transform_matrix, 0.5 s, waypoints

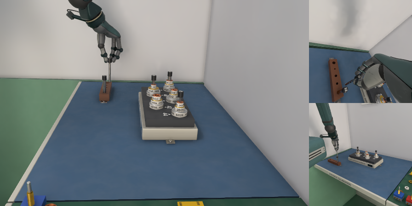R 615 165 150, 0 0 -100, 97 26 0, 9, tips 15 35 124, 24 59 126, 6 60 125. Camera 284 -807 356, 45 83 -34, 89 -46 5
matrix: -0.261 0.965 0.005 0.615 0.965 0.261 0.000 0.165 -0.001 0.005 -1.000 0.150; gripper: 0.009; thumb: 0.015 0.035 0.124; index: 0.024 0.059 0.126; middle: 0.006 0.060 0.125

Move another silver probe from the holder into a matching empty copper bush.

matrix: 0.019 1.000 0.004 0.695 1.000 -0.019 0.003 0.004 0.003 0.004 -1.000 0.229; gripper: 0.000; thumb: 0.016 0.041 0.122; index: 0.023 0.056 0.125; middle: 0.006 0.057 0.124
